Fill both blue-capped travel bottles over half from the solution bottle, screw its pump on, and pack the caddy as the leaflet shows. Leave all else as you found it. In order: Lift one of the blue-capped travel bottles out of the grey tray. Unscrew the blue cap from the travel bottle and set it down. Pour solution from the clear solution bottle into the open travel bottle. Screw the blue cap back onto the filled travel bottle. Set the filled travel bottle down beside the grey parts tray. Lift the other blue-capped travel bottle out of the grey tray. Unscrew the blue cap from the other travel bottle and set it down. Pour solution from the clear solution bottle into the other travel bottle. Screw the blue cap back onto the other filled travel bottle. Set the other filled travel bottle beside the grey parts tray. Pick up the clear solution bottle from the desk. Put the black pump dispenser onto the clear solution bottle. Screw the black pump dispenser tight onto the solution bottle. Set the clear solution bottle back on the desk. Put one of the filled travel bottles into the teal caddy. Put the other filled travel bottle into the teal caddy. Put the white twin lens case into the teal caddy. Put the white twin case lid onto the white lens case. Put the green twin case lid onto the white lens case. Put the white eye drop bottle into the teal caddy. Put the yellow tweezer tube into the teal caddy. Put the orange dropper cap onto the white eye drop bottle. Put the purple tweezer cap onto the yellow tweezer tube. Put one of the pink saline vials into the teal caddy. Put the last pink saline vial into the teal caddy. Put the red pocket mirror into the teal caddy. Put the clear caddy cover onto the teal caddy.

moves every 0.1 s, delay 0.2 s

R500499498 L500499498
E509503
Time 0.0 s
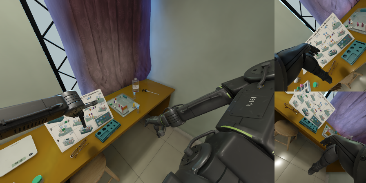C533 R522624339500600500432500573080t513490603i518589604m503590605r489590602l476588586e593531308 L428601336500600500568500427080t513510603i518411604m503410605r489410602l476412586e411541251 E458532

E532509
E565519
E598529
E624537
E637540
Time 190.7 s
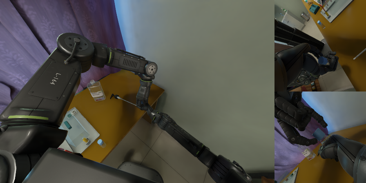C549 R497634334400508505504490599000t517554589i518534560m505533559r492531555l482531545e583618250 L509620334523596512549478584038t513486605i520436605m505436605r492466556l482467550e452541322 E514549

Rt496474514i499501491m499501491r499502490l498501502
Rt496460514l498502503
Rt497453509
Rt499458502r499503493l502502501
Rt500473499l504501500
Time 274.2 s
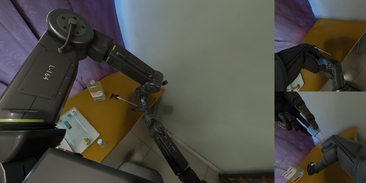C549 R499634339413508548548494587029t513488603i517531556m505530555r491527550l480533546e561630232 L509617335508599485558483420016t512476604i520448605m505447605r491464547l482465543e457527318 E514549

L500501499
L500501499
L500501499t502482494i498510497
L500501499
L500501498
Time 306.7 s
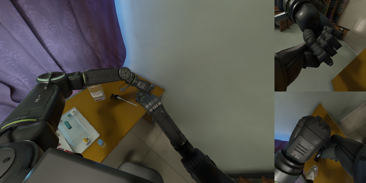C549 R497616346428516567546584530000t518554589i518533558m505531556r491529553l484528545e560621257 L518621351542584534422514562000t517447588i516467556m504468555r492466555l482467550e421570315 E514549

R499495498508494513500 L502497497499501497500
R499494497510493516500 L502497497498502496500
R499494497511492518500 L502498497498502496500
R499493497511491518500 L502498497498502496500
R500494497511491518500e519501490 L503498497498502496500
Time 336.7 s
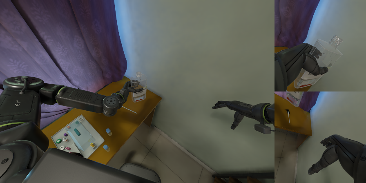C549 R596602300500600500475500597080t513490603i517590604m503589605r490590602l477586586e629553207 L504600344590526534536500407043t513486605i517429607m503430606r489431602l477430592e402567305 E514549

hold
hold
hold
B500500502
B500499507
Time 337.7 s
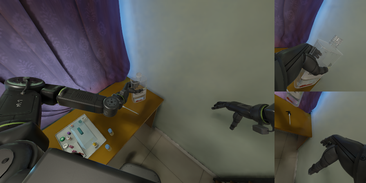C549 R596603300500600500475500597080t513490603i517590604m503589605r490590602l477586586e629553209 L504601344590526534536500407043t513486605i517429607m503430606r489431602l477430592e402568304 E514549

B504494552
L499499499 B504493558
B504492563
B505492568
B505491572
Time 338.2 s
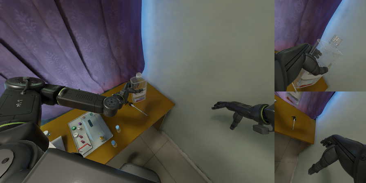C549 R596603300500600500475500597080t513490603i517590604m503589605r490590602l477586586e629553207 L504601344590526534536500407043t513486605i517429607m503430606r489431602l477430592e403568305 E514549

B505491576
B506490579
B506490581
B506490583
B506490583
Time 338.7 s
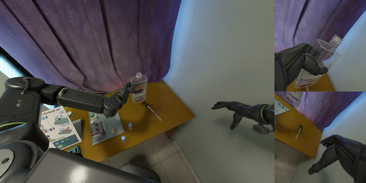C549 R596603300500600500475500597080t513490603i517590604m503589605r490590602l477586586e629553208 L504601344590526534536500407043t513486605i517429607m503430606r489431602l477430592e403568305 E514549

B506490583
B506490583
B506490581
B505491578
B505491575
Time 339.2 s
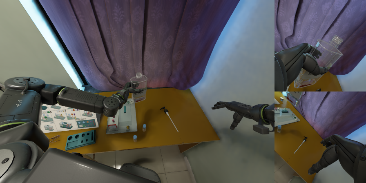C549 R596603300500600500475500597080t513490603i517590604m503589605r490590602l477586586e629553207 L504601344590526534536500407043t513486605i517429607m503430606r489431602l477430592e403568305 E514549

B505491572
B505492568
B505493562
B504493556
B503494550
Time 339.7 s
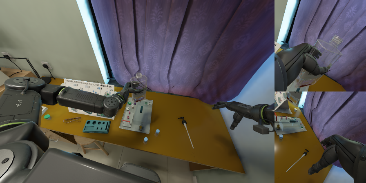C549 R596603300500600500475500597080t513490603i517590604m503589605r490590602l477586586e629553207 L504601344590526534536500407043t513486605i517429607m503430606r489431602l477430592e403568305 E514549

R499499498 B503495544
B503495537
B502496529
B501497521
B501498514
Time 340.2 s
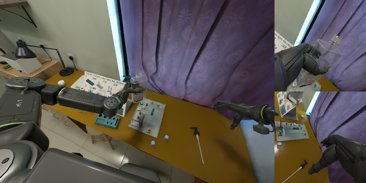C549 R596603300500600500475500597080t513490603i517590604m503589605r490590602l477586586e629553208 L504601344590526534536500407043t513486605i517429607m503430606r489431602l477430592e402568304 E514549

hold
hold
hold
hold
Ri501500500r500495501l500499501
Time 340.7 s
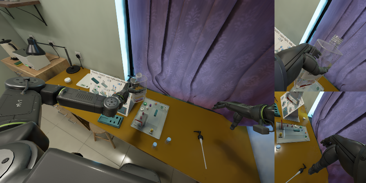C549 R596603300500600500475500597080t513490603i517590604m503589605r490590602l477586586e629553207 L504601344590526534536500407043t513486605i517429607m503430606r489431602l477430592e403568305 E514549

Ri502500500m501500500r500472498l501487505
Rr501448478l504461500
Rm502500500r501455460l506449478
Ri501501500r501477460l504464460
Rr501495476l502486468
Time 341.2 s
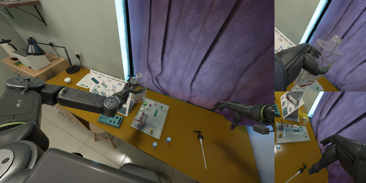C549 R596603300500600500475500597080t513490603i519588605m504589605r490557598l478569591e629553207 L504601344590526534536500407043t513486605i517429607m503430606r489431602l477430592e403568305 E514549

hold
Rr501500496
Rr500500498l501500498
Rt500504501i500497501m500499500l500501497
R501507499500506499500t500511501i500491501m500494500
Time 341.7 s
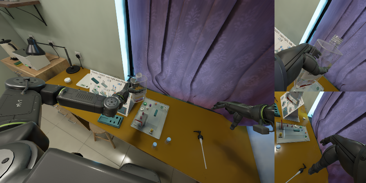C549 R596603300500600500475500597080t513490603i520589604m506589605r492534557l482532553e629553207 L504601344590526534536500407043t513486605i517429607m503430606r489431602l477430592e403568305 E514549

R504517500500514498500t500516501i500486501m500488500
R507531500500525496500i500489500m500488500
R510541501501533495500t500504500i500497500m500489500
R512548502501539494500t500503500i500496500m500495500
R513551503501542493500t500503500i500500499m499500500
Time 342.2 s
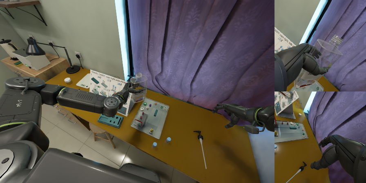C549 R598609300502600499489501599060t513504605i520576606m505579605r491534556l482533550e629555208 L504601344590526534536500407043t513486605i517429607m503430606r489431602l477430592e403568305 E514549

R512549503500541493500t500513499i500495500m500497499r500500499l501500499
R511546503499539493500t499500500i500498500m500498500r501500500l501500500
R508542503498534495500t500497500r501500500e492533534
R506534502497527496500r500500501e498503541
R506526501498521496500r499500500e503479544
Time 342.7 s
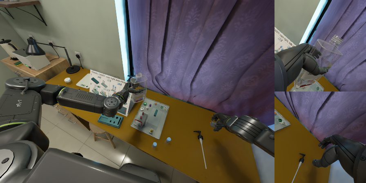C549 R604630301509600496547500588046t513513604i520571605m505572605r492534555l482533550e627574217 L504601344590526534536500407043t513486605i517429607m503430606r489431602l477430592e403568305 E514549

R507520500498518497500e502471544
R507519499498517497500e499471544
R508519499497517498500e496475542
R510528500496523498500e488480553
R513539501495532497500e480491560
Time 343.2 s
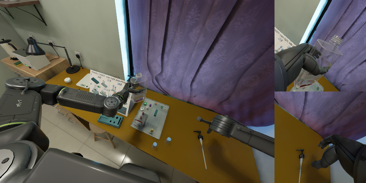C549 R606643302510599489574499567052t513507604i520571605m505572605r491534556l482533550e627569235 L504601344590526535536500407043t513486605i517429607m503430606r489431602l477430592e403568304 E514549

R516547503494539496500e472508561
R516551504493542497500e467521555
R515551503493542499500e465528546
R513549502494540500500e464535537
R510543501496533500500
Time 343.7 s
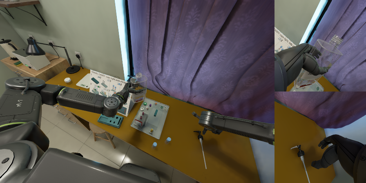C549 R612660303506597478597500525052t513507604i520571605m505572605r491534556l482533550e618568258 L504601344590526534536500407043t513486605i517429607m503430606r489431602l477430592e403568304 E514549

R506537500497523500500
R503524499498513500500
R501512498
hold
hold
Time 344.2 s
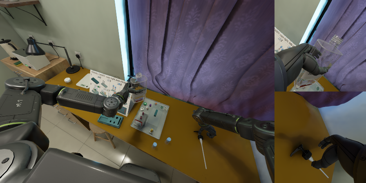C549 R617678304494595471598500479052t513507604i520571605m505572605r491534556l482533550e605582269 L504601344590526534536500407043t513486605i517429607m503430606r489431602l477430592e403568304 E514549

R499500499
hold
Rt500501500i500499500m500499500
R500506499501500500500
R500515498501499501500m500499500
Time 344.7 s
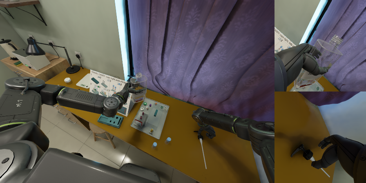C549 R617679304494595471598500478052t513507604i520571605m505572605r491534556l482533550e604583269 L504601344590526534536500407043t513486605i517429607m503430606r489431602l477430592e403568304 E514549

R500522498
R500524498
R499523499
R499520499
R499514499
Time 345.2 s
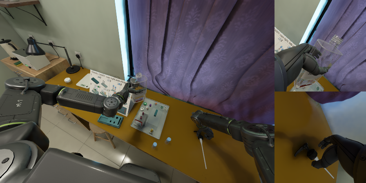C549 R617686304493595471598501479050t513508604i520570605m505571605r491534556l482533550e601588270 L504601344590526534536500407043t513486605i517429607m503430606r489431602l477430592e403568304 E514549

hold
hold
hold
Rt500502500i500498500m500498500
Rt500507500i500493500m500493500
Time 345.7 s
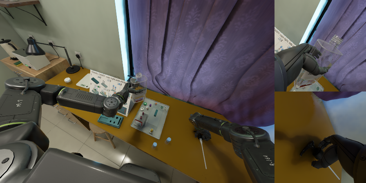C549 R617692304493596471598501479050t513508604i520570605m505571605r491534556l482533550e596593270 L504601344590526534536500407043t513486605i517429607m503430606r489431602l477430592e403568304 E514549

Rt500512500i500488500m500488500
Rt500511500i500488500m500488500
Rt500511500i500492500m500489500
Rt500501500i500499500m500499500
Rt500505499i500497499m500498499l500500499
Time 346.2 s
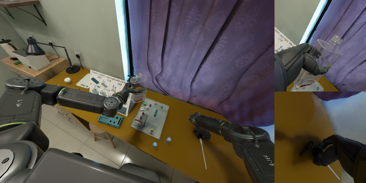C549 R617692304493596471598501479030t513517605i520560606m505560606r491534556l482533550e596593270 L504601344590526534536500407043t513486605i517429607m503430606r489431602l477430592e403568304 E514549

Rt501511497i499495498m500496497r500500497l500500498
Rt501515496i499492498m500493497
Ri499493498l501500498
Rt501516496i499491498m499492498r500500498l501500498
Rr500500498
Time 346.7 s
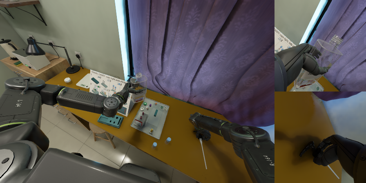C549 R617692304493596471598501479027t513518604i520558605m506559605r491534553l482533549e596593270 L504601344590526534536500407043t513486605i517429607m503430606r489431602l477430592e403568304 E514549

Rr500500498l500500498
hold
Rr500500498l500500498
hold
hold
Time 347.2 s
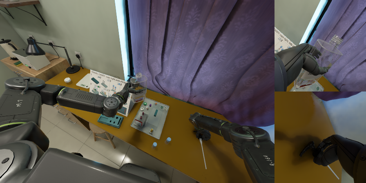C549 R617692304493596471598501479027t513519604i520558605m505558605r492533551l482533546e596593270 L504601344590526534536500407043t513486605i517429607m503430606r489431602l477430592e403568304 E514549

R499499500r500501498l500501499
hold
hold
hold
Rt501515496r500501499l501499501
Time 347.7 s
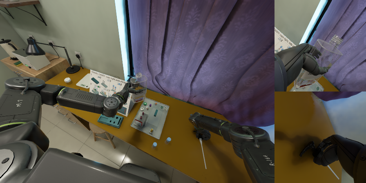C549 R616692304493596471598501479027t513519604i520558605m505558605r492534548l482534544e596593270 L504601344590526534536500407043t513486605i517429607m503430606r489431602l477430592e403568304 E514549

hold
hold
Ri499492498l501499501
hold
hold
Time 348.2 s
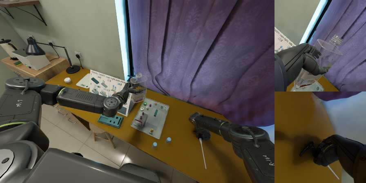C549 R616692304493596471598501479027t513518604i520558605m505558605r492535547l482533544e596593270 L504601344590526534536500407043t513486605i517429607m503430606r489431602l477430592e403568304 E514549

hold
hold
hold
R499485499
R497471500501500502500e522474499
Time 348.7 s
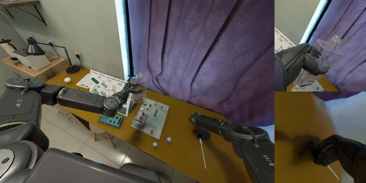C549 R616692304493596471598501479027t513518604i520558605m505558605r492535547l483532545e596593270 L504601344590526534536500407043t513486605i517429607m503430606r489431602l477430592e403568304 E514549

R487462502503498509500e531464495
R475462505505496518500
R465465509506493524500
R460468512508492527500
R458468514510491528500
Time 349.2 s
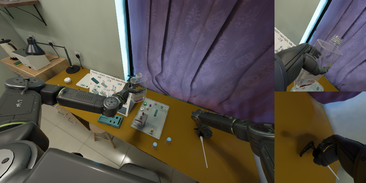C549 R610680306482595475597514482027t513518604i520558605m505558605r492535547l483532545e608580267 L504601344590526534536500407043t513486605i517429607m503430606r489431602l477430592e403568304 E514549

R458465515512491528500
R459461517514490527500e518482482
R460457518516489526500e516483483
R461454518518489524500
R462451518520489523500
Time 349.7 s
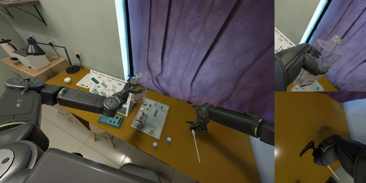C549 R593666312451586484587549499027t513518604i520558605m505558605r492535547l483532545e616573260 L504601344590526534536500407043t513486605i517429607m503430606r489431602l477430592e403568304 E514549

R464448518521489521500
R465445517522488520500
R467442516523488518500
R469440515525488516500e509489483
R470438514526488515500e508489484
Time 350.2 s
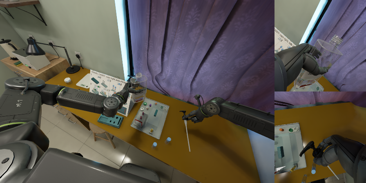C549 R576645321427569496565570530027t513518604i520558605m505558605r492535547l483532545e622567251 L504601344590526534536500407043t513486605i517429607m503430606r489431602l477430592e403568304 E514549

R471436512527488514500e507490485
R472435509527488512500
R473434507528489510500
R474434504528489508500
R474434501529489507500
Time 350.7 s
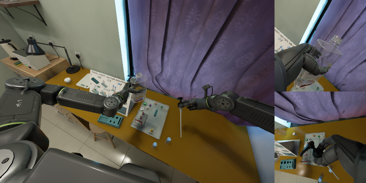C549 R561614327414550505539560569027t513518604i520558605m505558605r492535547l483532545e626562243 L504601344590526534536500407043t513486605i517429607m503430606r489431602l477430592e403568304 E514549

R475434498529489506500
R475435496529489505500
R476438493529489503500e502491495
R477443492528490502500
R481452492523492501500
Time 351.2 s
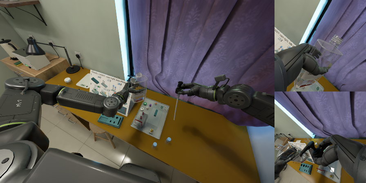C549 R551588328409540509523531592027t513518604i520558605m505558605r492535547l483532545e627560239 L504601344590526534536500407043t513486605i517429607m503430606r489431602l477430592e403568304 E514549

R485464493517494501500
R491478495511496501500
hold
R498496498
hold
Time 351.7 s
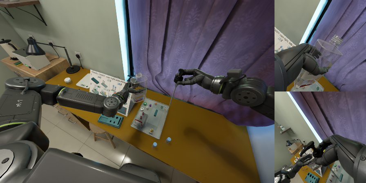C549 R544569326407536511512501599027t513518604i520558605m505558605r492535547l483532545e628557238 L504601344590526534536500407043t513486605i517429607m503430606r489431602l477430592e403568304 E514549

hold
L506494500500502500500
L514492502500503500500
L525504505501506500500
L532521507501507500500
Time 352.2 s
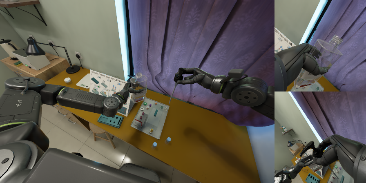C549 R543569325407535511511499599027t513518604i520558605m505558605r492535547l483532545e628558238 L504601344590526534535500406043t513486605i517429607m503430606r489431602l477430592e403567305 E514549

L537534508501508500500
L537539507501509500500
L537540502501509500500e534524511
L535541496501509500500e535523509
L533540486501509500500
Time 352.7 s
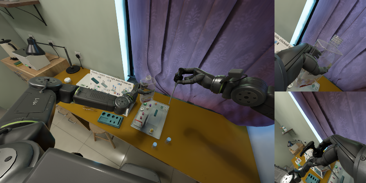C549 R543569325407535511511499599027t513518604i520558605m505558605r492535547l483532545e627558238 L520611347594526523523502403043t513486605i517429607m503430606r489431602l477430592e417576311 E514549

L530539479501509500500
L527538472501510500500
L525537467501510500500
L523536465501509500500
L522535465501509500500e524525493
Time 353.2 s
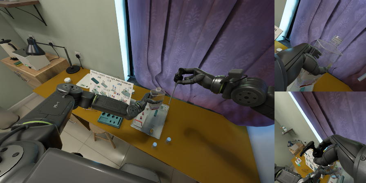C549 R543569325407535511511499599027t513518604i520558605m505558605r492535547l483532545e627558238 L534629340596525510509503400043t513486605i517429607m503430606r489431602l477430592e429588312 E514549

L520531469501508500500e523521493
L517525474501507500500e520517494
L510516483e513511495
L504507491500502500500
hold
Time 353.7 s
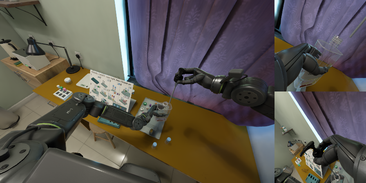C549 R543569325407535511511499599027t513518604i520558605m505558605r492535547l483532545e627558238 L544643326597524498497505400043t513486605i517429607m503430606r489431602l477430592e438597309 E514549

hold
hold
hold
L499499500
R500502500499500502500
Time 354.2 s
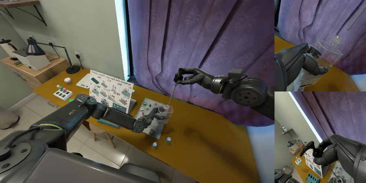C549 R543569325407535511511499599027t513518604i520558605m505558605r492535547l483532545e627558238 L544644325597524497496504400043t513486605i517429607m503430606r489431602l477430592e439597308 E514549

R503506502499500505500
R505510503499500506500
R503513502
R501516500
R499519499
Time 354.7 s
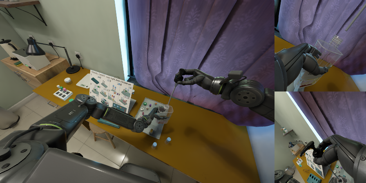C549 R545571326405531510511501599027t513518604i520558605m505558605r492535547l483532545e627559238 L544644325597524497496504400043t513486605i517429607m503430606r489431602l477430592e439597308 E514549

R498525498
R497531498
R498536498
R498539498
R498540498
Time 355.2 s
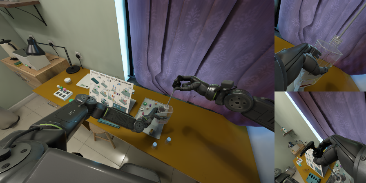C549 R545582326405530510511501599027t513518604i520558605m505558605r492535547l483532545e627566238 L544644325597525497496504400043t513486605i517429607m503430606r489431602l477430592e439597309 E514549

R498539498
R498538499
R498535498
R499527499
R499515498
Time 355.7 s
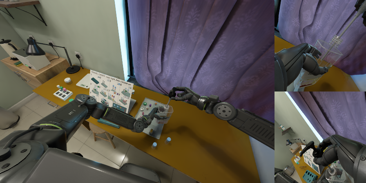C549 R544598326405529510511501599027t513518604i520558605m505558605r492535547l483532545e624576237 L544644325597525497496504400043t513486605i517429607m503430606r489431602l477430592e439597308 E514549

hold
hold
hold
hold
hold
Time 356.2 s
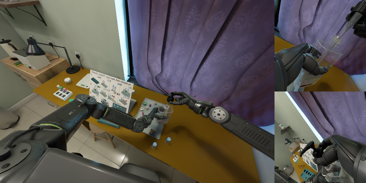C549 R545605326405530510511501599027t513518604i520558605m505558605r492535547l483532545e623582236 L544644325597525497496504400043t513486605i517429607m503430606r489431602l477430592e439597308 E514549

R498499499
R497499499
hold
hold
hold
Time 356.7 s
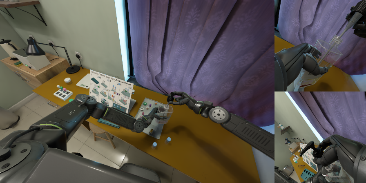C549 R544605326405530510511501599027t513518604i520558605m505558605r492535547l483532545e623581236 L544644325597524497496504400043t513486605i517429607m503430606r489431602l477430592e439597308 E514549

R499506500
R500513501
R499519500
R499520500
R499520499
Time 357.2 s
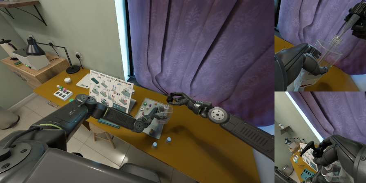C549 R544607326405530510511501599027t513518604i520558605m505558605r492535547l483532545e622583236 L544644325597524497496504400043t513486605i517429607m503430606r489431602l477430592e439597309 E514549

R499519499
R499513498
hold
hold
hold
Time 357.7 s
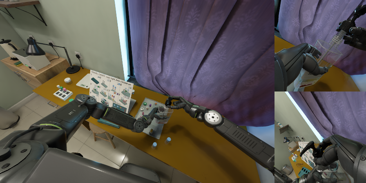C549 R544616326405530510511501599027t513518604i520558605m505558605r492535547l483532545e619591234 L544644325597525497496504400043t513486605i517429607m503430606r489431602l477430592e439597308 E514549

R498500499
R498502499
R498504499500500501500
R499505499
R499506499
